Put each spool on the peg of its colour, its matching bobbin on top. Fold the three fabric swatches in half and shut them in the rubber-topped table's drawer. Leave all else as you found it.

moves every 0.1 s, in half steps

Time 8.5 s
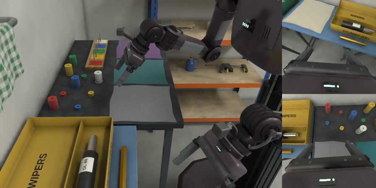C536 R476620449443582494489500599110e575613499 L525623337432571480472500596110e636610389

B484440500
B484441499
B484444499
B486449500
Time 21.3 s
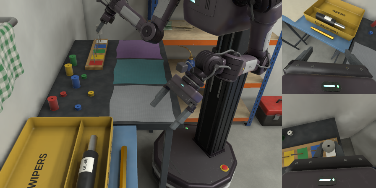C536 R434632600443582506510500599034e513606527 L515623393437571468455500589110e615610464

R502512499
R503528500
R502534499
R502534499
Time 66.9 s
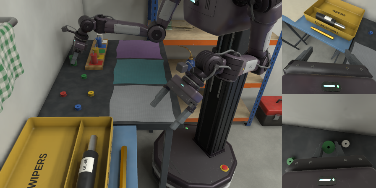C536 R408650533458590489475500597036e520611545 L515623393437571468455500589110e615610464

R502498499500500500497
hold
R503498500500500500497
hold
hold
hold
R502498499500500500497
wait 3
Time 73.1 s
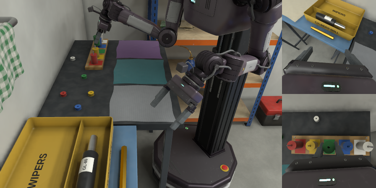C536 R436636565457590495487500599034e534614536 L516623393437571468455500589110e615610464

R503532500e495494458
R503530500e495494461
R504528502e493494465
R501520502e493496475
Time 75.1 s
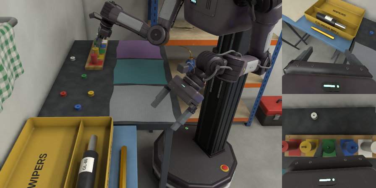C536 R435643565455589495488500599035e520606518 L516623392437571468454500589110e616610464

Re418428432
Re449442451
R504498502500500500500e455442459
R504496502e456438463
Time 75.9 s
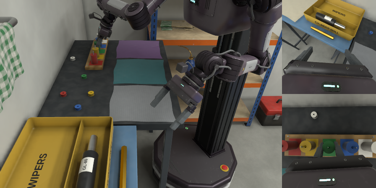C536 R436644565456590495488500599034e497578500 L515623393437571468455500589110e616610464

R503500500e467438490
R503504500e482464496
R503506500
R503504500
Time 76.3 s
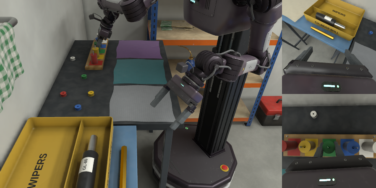C536 R436645565456590495488500599034e492569499 L515623393437571468455500589110e615610464

hold
hold
R504498499498500501517
hold
R503498500500500500500
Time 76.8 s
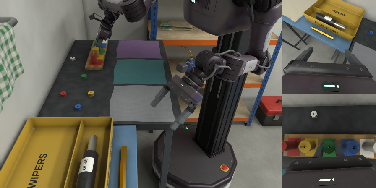C536 R436645565456589494488500599034e492569499 L515623393437571468455500589110e616610464

hold
hold
hold
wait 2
R503476500
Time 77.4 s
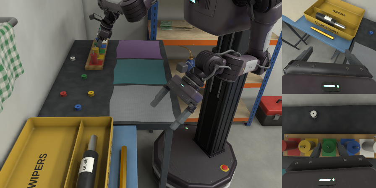C536 R436645565456590495488500599051e492569499 L515623393437571468455500589110e615610464

R503454500
R502446499e482464504
R500446500500498497500e474446500
R490444497e472432504
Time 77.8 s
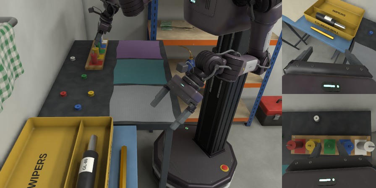C536 R436635565456590495487500599051e489562499 L516623393437571468455500589110e616610464

R482444496e476426501
R478442495e480418503
R481446495e486424501
R489466499e492454503
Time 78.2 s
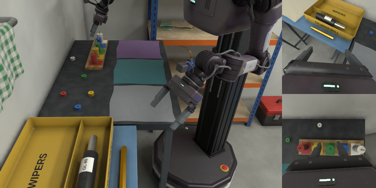C536 R431623564457590494487500599051e484545500 L515623393437571468455500589110e615610464

R499488498
R502498499
hold
hold
hold
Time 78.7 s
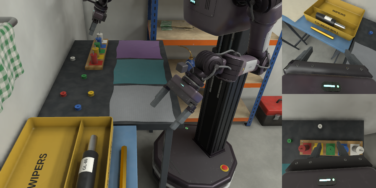C536 R431621564457590494487500599051e484543500 L515623393437571468455500589110e615611464

Re503516498
Re506538495
Re509552498
Re510556500
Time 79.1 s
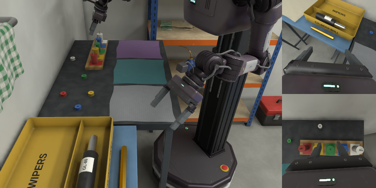C536 R431621564457590494487500599051e485550500 L516623393437571468455500589110e616610464

Re507538502
hold
hold
R474504483498500501497e501484492
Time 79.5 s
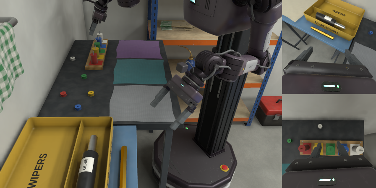C536 R431621564457590494487500599051e486555500 L515623393437571468455500589110e616610464

R444512465e500464490
R434514458501498502500e501464489
R437516458501498502497e502486493
R449528464500496500500e500508500
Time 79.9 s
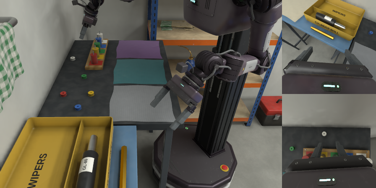C536 R417625555457590494486500599046e486549498 L515623393437571468455500589110e616610464

R461542470500494497500e496518508
R466550473502494496500e494518512
R469546476500494497500
R480526485
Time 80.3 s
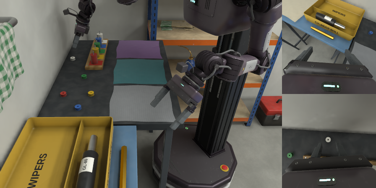C536 R408635549459591492482500598046e485553501 L515623393437571468455500589110e615610464

hold
hold
hold
hold
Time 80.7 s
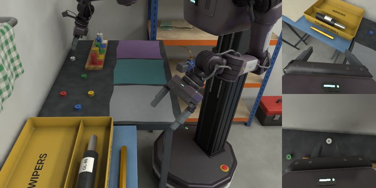C536 R408636548459591492481500598046e485553501 L516623393437571468455500589110e616610464

hold
Re504516499
R501498502e513548500
Re520570502
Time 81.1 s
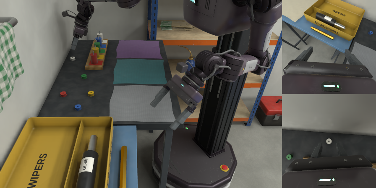C536 R407636549459591492481500598046e486558501 L515623393437571468455500589110e616610464

Re523574507
Re523570513
Re523568520
Re523568525
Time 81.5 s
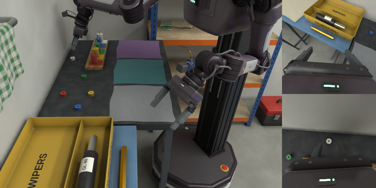C536 R407636548460591492481500598046e491574504 L515623393437571468455500589110e616610464

Re522564531
Re523560535
Re524556540
Re525554544
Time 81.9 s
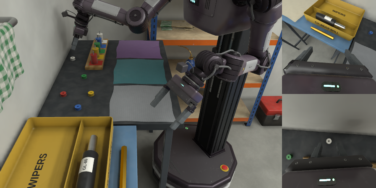C536 R408636548460591492481500598046e496587511 L515623393437571468455500589110e616610464

Re524552547
R501496502e523546548
Re524540547
Re525536544
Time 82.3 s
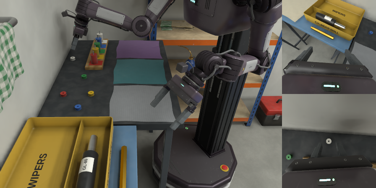C536 R407636548460591492481500598046e502598522 L515623393437571468455500589110e616610464

Re525532539
Re522524528
hold
hold
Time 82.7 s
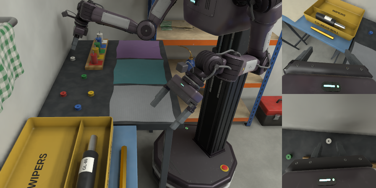C536 R408636549460591492481500598046e506603529 L516623393437571468455500589110e615610464

hold
hold
hold
R495524497502492496500
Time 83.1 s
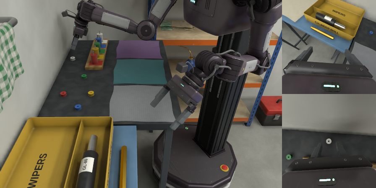C536 R407636548460591492481500598046e506603529 L515623393437571468455500589110e615610464

R487552493503486495500
R484562490502484493500
R484556490502484493500
R492540496
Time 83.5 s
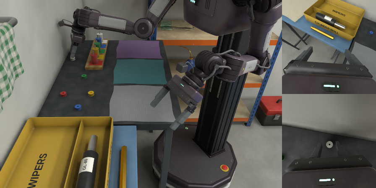C536 R404649547466593489470500595046e503600526 L515623393437571468455500589110e615610464

R500524500
R503512500
R503506500
hold
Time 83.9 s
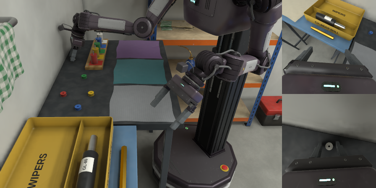C536 R403653547466593489469500595046e503600524 L516623393437571468455500589110e615610464

hold
hold
R502498499500498500497
hold
hold
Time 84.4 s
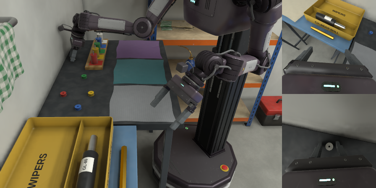C536 R403653547466593489468500595046e503600524 L515623393437571468455500589110e615610464

hold
R503498500500500500497
hold
R503498500500500500497
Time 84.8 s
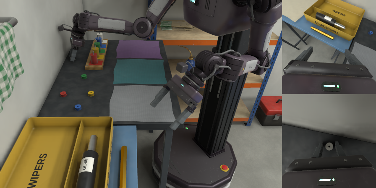C536 R403653547466593489468500595040e503600524 L515623393437571468455500589110e615610464

hold
R503496500501500502497
hold
R502498499500500500497
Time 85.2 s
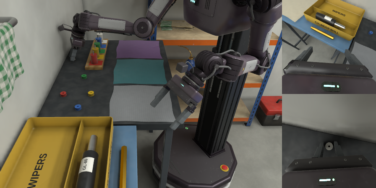C536 R403653547466593489468499595034e503600524 L515623393437571468455500589110e615610464

hold
R503498500500500500497
hold
R502498499500500500497
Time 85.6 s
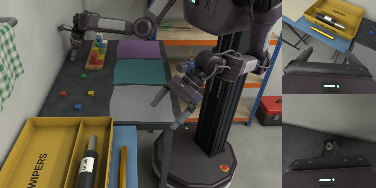C536 R403653547466593489468499595028e503600524 L515623393437571468455500589110e615610464

R502498499
R503498500500500500497
hold
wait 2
R503474500
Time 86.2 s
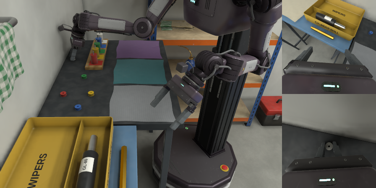C536 R403653547466593489468500595025e503600525 L515623393437571468455500589110e615610464

R503450500498502501500
R503442500
R507444502
R513446513500504500500
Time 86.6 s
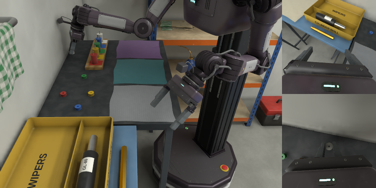C536 R404642547466593489469500595025e503601529 L515623393437571468455500589110e615610464

R517448528500508500500
R519450534500508500500
R521452537500510500500
R531466552500514500500
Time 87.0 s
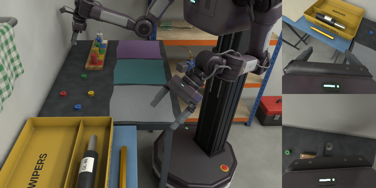C536 R408631554465593492476499597025e504603541 L515623393437571468455500589110e615610464

R540482570497520500500
R545488579497522500500
R545488579500522500500
R545490579502522499500
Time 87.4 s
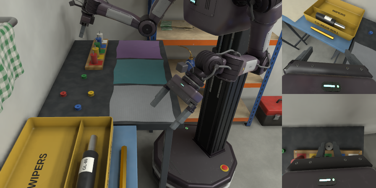C536 R416628570464593496491500600025e509606553 L515623393437571468455500589110e615610464

R543490578500524500500
R545488579500524500500e529506531
R545488577500522500500e528506529
R544494559500516500500
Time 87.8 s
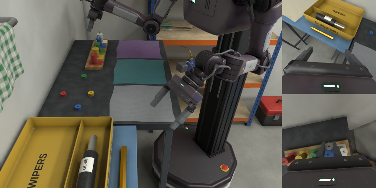C536 R426626588464593503509501600025e516608561 L515623393437571468455500589110e616610464

R543500542502512499500
R544504534502510499500
R542504533500508500500
R523504530500504500500
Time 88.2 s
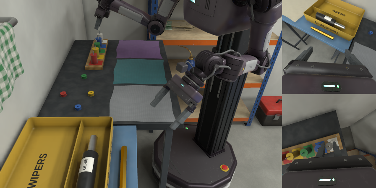C536 R435627597464593506517500599025e522609564 L515623393437571468455500589110e615610464

R504502525
R497502515
hold
hold
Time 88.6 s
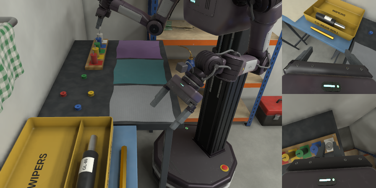C536 R435628600465593506517500599025e521609563 L515623393437571468455500589110e615611464

hold
hold
hold
R502504499
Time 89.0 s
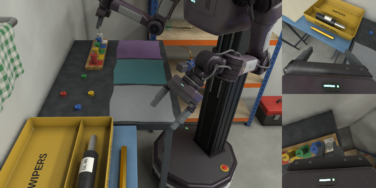C536 R435628600465593506517500599025e521609563 L515623393437571468455500589110e615610464

R503510498
R503510498
R502508499
R502506499
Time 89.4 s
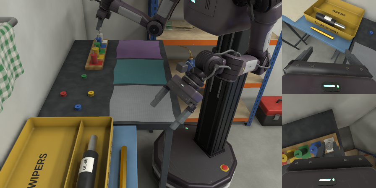C536 R435630600465593506517500599025e520610561 L515623393437571468455500589110e615610464

R503506500
R503506500
R503506498
R503508498
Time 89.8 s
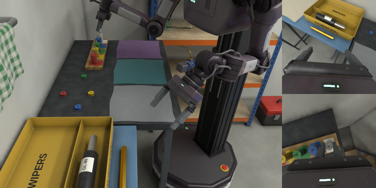C536 R435632600464593506517500599025e520610559 L515623393437571468455500589110e615610464

R503510500
R503512500
R502510499
R503508498
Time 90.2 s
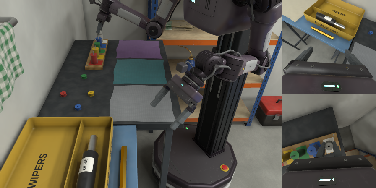C536 R435635600465593506517500599025e519610556 L515623393437571468455500589110e615610464

R503506500
hold
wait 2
R503498498500500500519
hold
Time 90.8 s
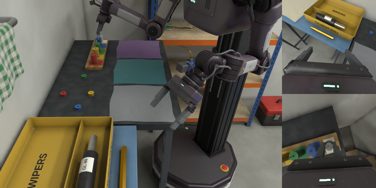C536 R435636600465593506517500599025e519610554 L515623393437571468455500589110e615610464

hold
hold
hold
hold
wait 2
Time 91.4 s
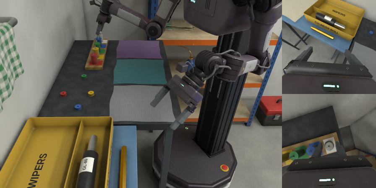C536 R435636600465593506517500599044e519610554 L515623393437571468455500589110e615610464

R501462502
R499432496501500502500
R486446466503494508500e503494533
R470472432503488513500
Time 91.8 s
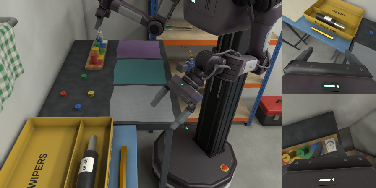C536 R433627597462592506515499599044e521609562 L516623394437571468455500589110e615610464

R462482416501486514500
R462486413501486514500
R475492410500486513500
R491496408501486507500
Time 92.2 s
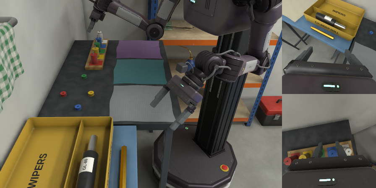C536 R425624578453588503505500600044e519611550 L515623393437571468455500589110e615611464

R497498406501486504500
R497500403498486504500
R496500401498484504500
R495500402500484503500
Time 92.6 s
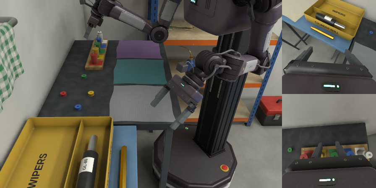C536 R424625557450587497494500600044e523612544 L516623393437571468455500589110e615610464

R496500401500486503500
R497500403499486506500
R496500404499486506500
R497500403500484503500
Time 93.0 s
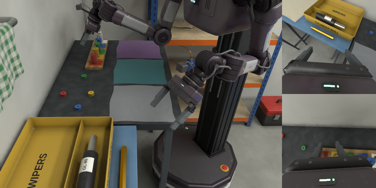C536 R423625535448585492483499599044e525613537 L516623393437571468455500589110e615610464

R504506405498486501500
R511512407498488501500
R515512406500488500500
R517512408500490500500
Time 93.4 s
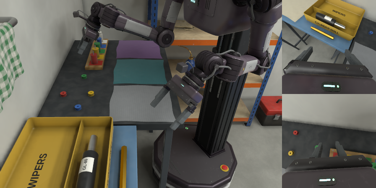C536 R424628514449585486473499596044e527612530 L516623393437571468455500589110e615610464

R515514409498490501500
R514512408498488501500e516494465
R515512406500488500500e509498488
R515514409500490500500e506500501
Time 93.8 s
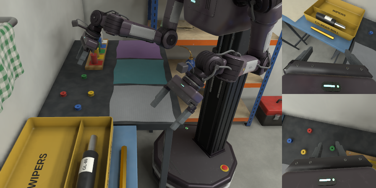C536 R428631493450585482465499594044e530611525 L516623393437571468455500589110e616610464

R515514412500490500500e503500498
R516514411498488501500e500498490
R517512408498488501500e496496488
R515512406500488500500e488494491
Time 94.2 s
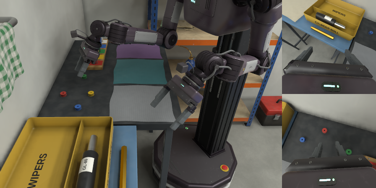C536 R431634473451585478458499591044e530611524 L516623393437571468455500589110e615610464

R514512408500488500500e484492492
R515514412497488500503e483492488
R515512419497490500500e483492485
R516514426498492501500e482492484
